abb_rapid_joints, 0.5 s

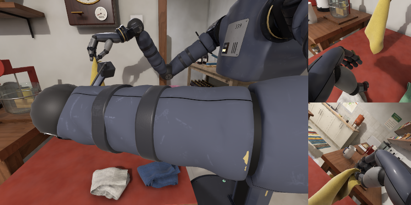R joints 49 15 -28 106 23 -77 18, 645 -65 1133, 43 17 -88, 82 33 47, 0, tips 17 47 122, 22 60 126, 4 50 123, -12 50 122, -28 52 110. L joints 52 53 -59 82 115 -55 -12, 558 197 948, -31 -55 -78, -85 53 -4, 47, tips 15 -16 124, 21 -78 125, 4 -78 125, -13 -79 122, -28 -81 109. Torso joints 734. Base. Camera 417 548 1161, -1 -94 -35, -100 2 -3
T_ROB_R: MoveAbsJ [48.8,14.7,-27.8,105.9,22.9,-76.9,18.0], vmax, fine, tool0;
T_ROB_R: g_MoveTo 0.0;
T_ROB_R: Set_thumb [17.1,47.0,121.8];
T_ROB_R: Set_index [22.2,60.5,126.5];
T_ROB_R: Set_middle [4.4,50.4,122.8];
T_ROB_R: Set_ring [-12.5,50.0,121.7];
T_ROB_R: Set_little [-27.5,52.0,109.5];
T_ROB_L: MoveAbsJ [52.4,52.5,-58.9,81.9,114.5,-54.6,-12.2], vmax, fine, tool0;
T_ROB_L: g_MoveTo 47.3;
T_ROB_L: Set_thumb [14.5,-15.8,124.0];
T_ROB_L: Set_index [20.8,-77.9,125.3];
T_ROB_L: Set_middle [4.0,-78.3,125.3];
T_ROB_L: Set_ring [-12.6,-78.6,121.6];
T_ROB_L: Set_little [-27.8,-80.7,109.4];
Set_torso [734.3];
Set_base [0.0,0.0,0.0];

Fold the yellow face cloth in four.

T_ROB_R: MoveAbsJ [51.7,13.6,-27.4,107.3,26.7,-78.3,16.6], vmax, fine, tool0;
T_ROB_R: Set_thumb [17.9,59.8,115.9];
T_ROB_R: Set_index [20.3,45.2,121.1];
T_ROB_R: Set_middle [4.4,49.7,122.5];
T_ROB_R: Set_ring [-12.5,50.5,121.6];
T_ROB_R: Set_little [-27.1,52.6,109.5];
T_ROB_L: MoveAbsJ [45.6,52.2,-54.5,75.3,131.4,-56.2,-16.4], vmax, fine, tool0;
T_ROB_L: g_MoveTo 49.2;
T_ROB_L: Set_thumb [14.5,-15.1,124.0];
T_ROB_L: Set_index [20.8,-78.9,125.3];
T_ROB_L: Set_middle [4.0,-78.9,125.3];
T_ROB_L: Set_ring [-12.6,-78.4,121.6];
T_ROB_L: Set_little [-27.8,-80.4,109.4];
Set_torso [732.9];
